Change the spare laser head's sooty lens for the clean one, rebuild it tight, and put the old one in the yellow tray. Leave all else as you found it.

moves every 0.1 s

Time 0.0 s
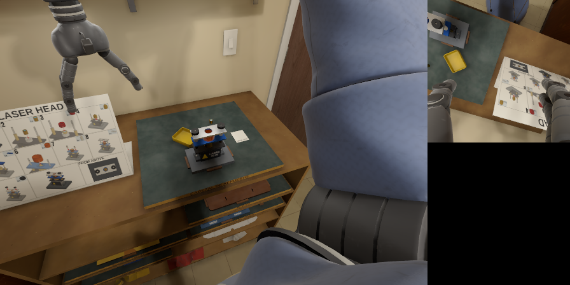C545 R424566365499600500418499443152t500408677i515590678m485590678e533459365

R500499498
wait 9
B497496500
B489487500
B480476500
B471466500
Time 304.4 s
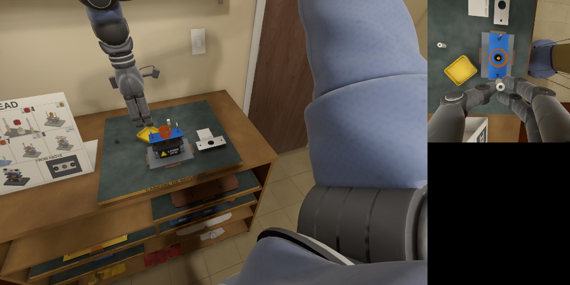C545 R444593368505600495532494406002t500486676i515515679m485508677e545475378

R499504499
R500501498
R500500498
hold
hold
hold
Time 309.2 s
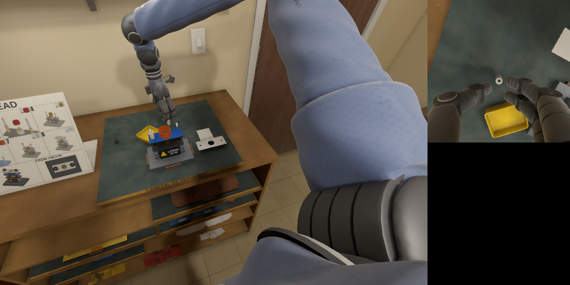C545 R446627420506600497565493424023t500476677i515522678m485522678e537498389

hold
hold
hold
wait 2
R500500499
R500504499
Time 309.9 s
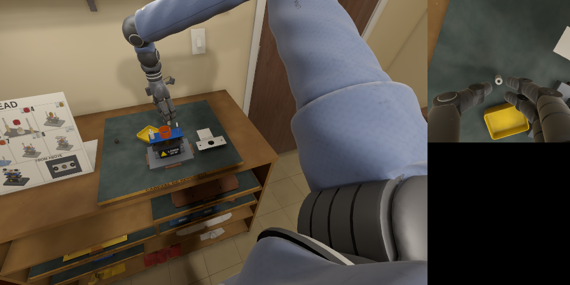C545 R446627420506600497565494424023t500476677i515522678m485522678e537499390

R500510499
R500514499
R500513499
R500508498e499514505
R500502498e500511504
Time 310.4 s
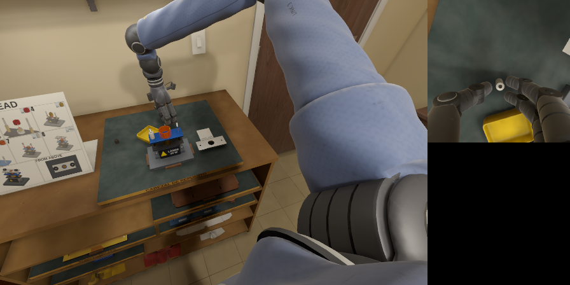C545 R446634420506600497565494424023t500476677i515522678m485522678e537503391

Re499506502
hold
hold
Rt500505500i500496500m500497501
Rt500506500i500495500m500496501
Rt500506500i500495500m500495500
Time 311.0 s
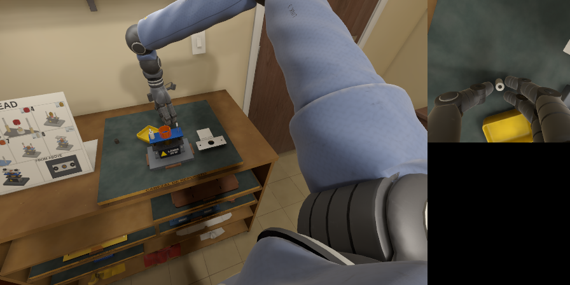C545 R446634420506600497565494424018t500480677i515519678m485520679e537504392

Rt500506500i500495500m500494500
Rt500506500i500495500m500494500
Rt500506500i500495500m500494500
Rt500500499i500500499m500494500
Ri500500499m500494499
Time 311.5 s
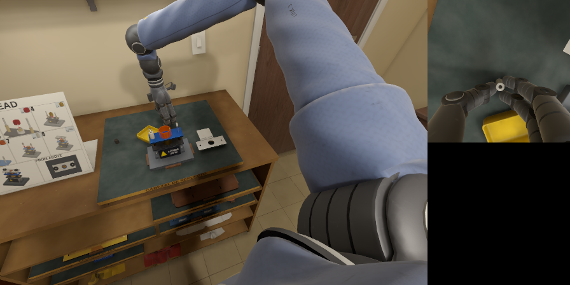C545 R446634420506600497565494424006t500485677i515516679m485512679e537504392

Rt500504499i500496499m500499499
Rt500508498i500494499m500498499
Rt500508498m500499499
R500493499i500493498
R500486497t500505498
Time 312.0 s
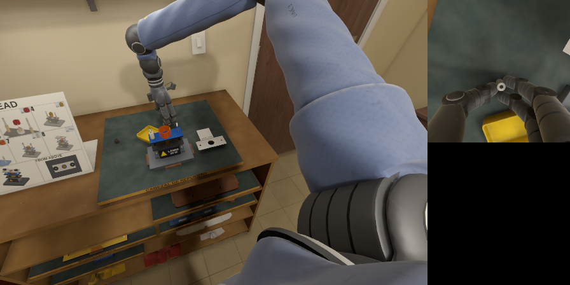C545 R447633420506600497565494424002t500488677i515516679m485508677e537503391

R503474491
R506464484
R511458474
R515458466
R518459461500500499500e523477489
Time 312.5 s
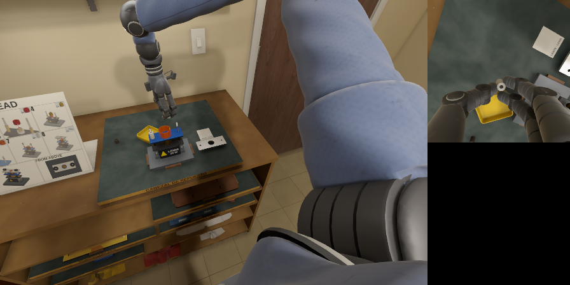C545 R451615410505600498565495424002t500488677i515516679m485508677e547494388

R518461459e523477488
R518462457e524480489
R519464456e524483490
R520467456e524485490
R520470455e522485488
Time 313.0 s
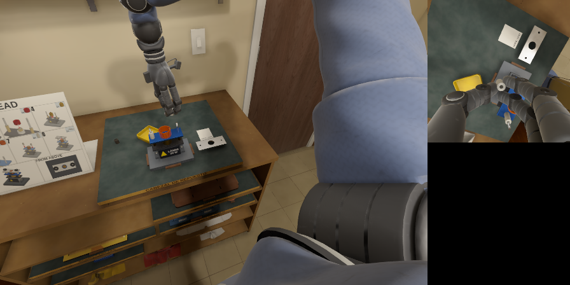C545 R461596388505600499565495424002t500488677i515516679m485508677e561482381

R517479459e517479484
R514490466e511481486
R507500481
R502506493
R500508499
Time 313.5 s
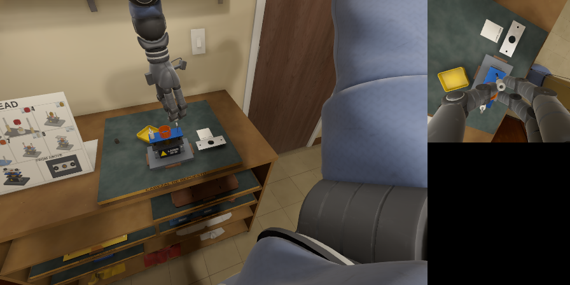C545 R467592375506600498565495424002t500488677i515516679m485508677e566475377

R500505499
R500501498
hold
R499499498
hold
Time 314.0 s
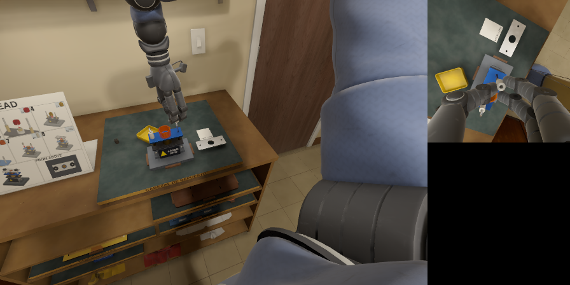C545 R467594374506600497565494424002t500488677i515516679m485508677e566476377

hold
Rt500504499i500492497
hold
hold
R499499500500499497500
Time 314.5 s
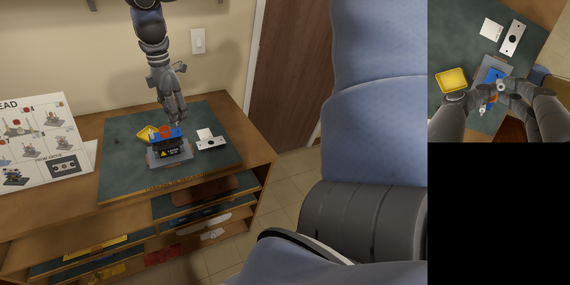C545 R467594374506600497565494424002t500487677i515516679m485508677e566476377

R498500501499499495500
R497501500
R498502500499500499500
R501503499
R501503498
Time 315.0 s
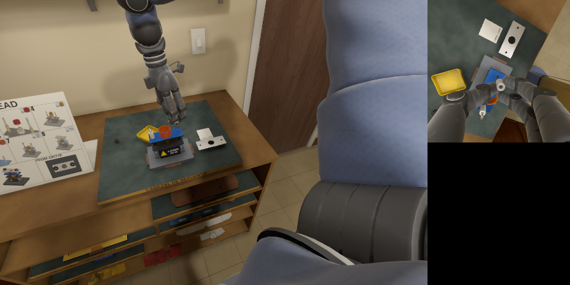C545 R466595375511599495565490425002t500487677i515516679m485508677e561476378

R500503498
R499503498t500503498
Rt500502499i500494498m500501500
hold
Rt500503499
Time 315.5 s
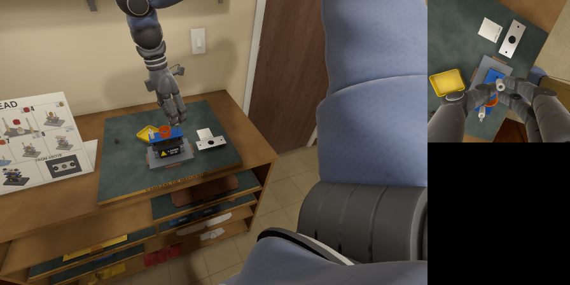C545 R466597375511599495565490425003t500487677i515516679m485508677e561477378

hold
R499500499
R500507499
R500515498501500501500
R500518498501500502500e504512507
